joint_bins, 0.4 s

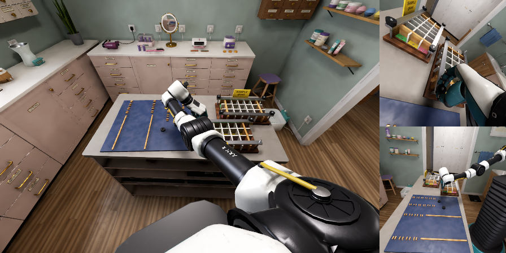R joints 59 0 26 -32 -107 123, 561 -339 100, -1 -3 -100, -60 -80 3, 19, tips 15 28 124, 23 61 124, 4 64 125, -10 43 56, -22 42 51. Torso joints 433. Base. Head -26 48. Camera 66 -40 674, 60 -29 -75, -44 -90 0

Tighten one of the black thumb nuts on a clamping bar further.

128 128 128 128 128 128 64 122 105 135 130 139 131 128 146 135 128 128 128 128 128 128 128 128 128 128 128 128
